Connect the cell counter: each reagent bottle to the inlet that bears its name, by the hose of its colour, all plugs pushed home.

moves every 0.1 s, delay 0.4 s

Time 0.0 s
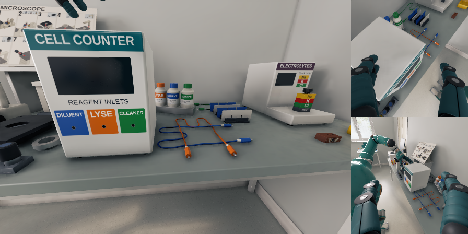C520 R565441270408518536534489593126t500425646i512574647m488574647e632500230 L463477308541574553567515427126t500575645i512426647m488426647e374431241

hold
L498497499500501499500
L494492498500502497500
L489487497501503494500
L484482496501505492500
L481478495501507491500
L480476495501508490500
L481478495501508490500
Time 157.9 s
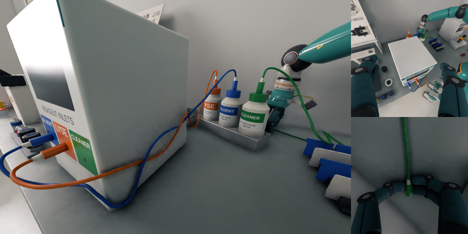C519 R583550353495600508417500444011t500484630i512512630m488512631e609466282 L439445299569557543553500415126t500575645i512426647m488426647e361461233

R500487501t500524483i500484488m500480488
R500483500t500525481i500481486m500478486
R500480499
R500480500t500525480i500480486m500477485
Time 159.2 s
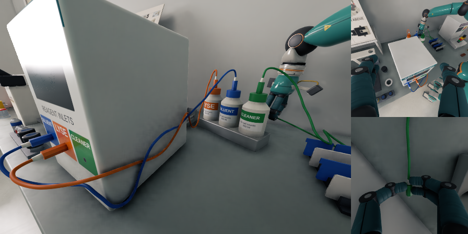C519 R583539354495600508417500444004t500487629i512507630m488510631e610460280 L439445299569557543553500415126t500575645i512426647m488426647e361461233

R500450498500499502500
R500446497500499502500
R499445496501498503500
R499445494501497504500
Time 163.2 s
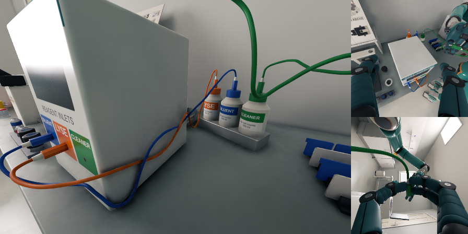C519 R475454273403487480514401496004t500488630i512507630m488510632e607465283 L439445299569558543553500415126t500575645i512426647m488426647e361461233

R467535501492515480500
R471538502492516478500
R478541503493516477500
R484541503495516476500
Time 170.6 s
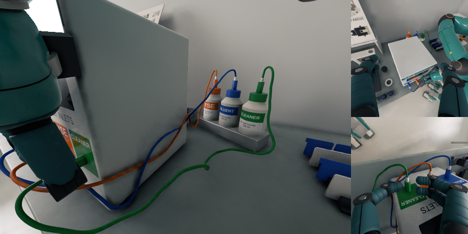C519 R465524276478593530421465551025t500478630i512520630m488520630e544466297 L439444299569557543553500415126t500575645i512426647m488426647e361461233

R460481497498513499500t500490507
R469475495498510497500t500495504m500504502
R478470493499506497500e474478482
R487473494499503499500
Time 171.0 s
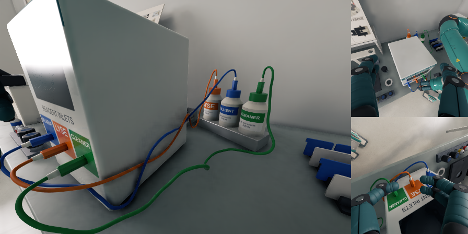C519 R451515275481591536435461565046t500468633i512531635m488531635e530462293 L439444299569558543553500415126t500575645i512426647m488426647e361461233

R493480495499502500500
R497489498
hold
hold
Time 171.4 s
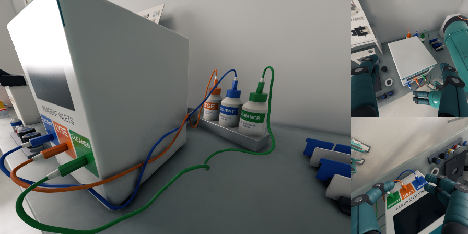C519 R439504273489593535443465574060t500461638i512538639m488538639e515455285 L439444299569557543553500415126t500575645i512426647m488426647e361461233

hold
hold
hold
hold
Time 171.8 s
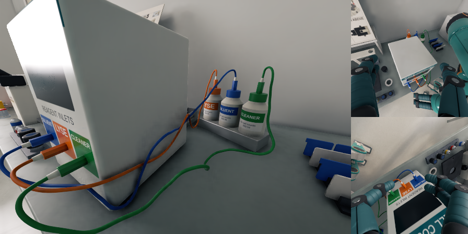C519 R438501272490593535444466575060t500461638i512538639m488538639e512452282 L439445299569557543553500415126t500575645i512426647m488426647e361461233

hold
hold
hold
hold
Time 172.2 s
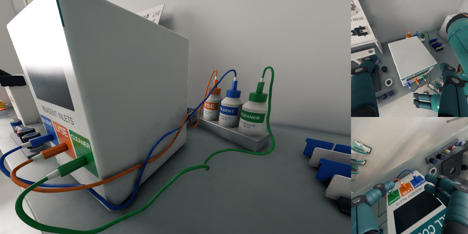C519 R438501272490593535443466575060t500461638i512538639m488538639e512452283 L439445299569557543553500415126t500575645i512426647m488426647e361461233

hold
hold
hold
hold
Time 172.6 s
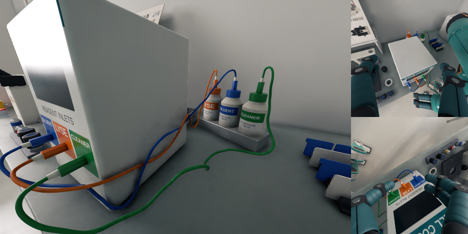C519 R438501272490593535443466575060t500461638i512538639m488538639e512452283 L439445299569557543553500415126t500575645i512426647m488426647e361461233

done
